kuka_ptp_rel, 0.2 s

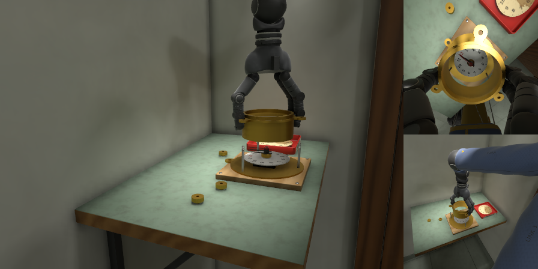R joints 130 20 -114 109 -69 32 -86, 684 -15 134, 0 0 -100, -14 -99 0, 119, tips 0 -71 177, 15 71 178, -15 70 178. Torso joints 451. Base. Camera 41 374 279, 92 -31 -23, -33 -94 -3

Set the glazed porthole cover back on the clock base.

PTP_REL {A1 -0.40, A2 -0.03, A3 -0.04, A4 0.17, A5 0.19, A6 -0.46, A7 0.23}
GRIP(104.0)
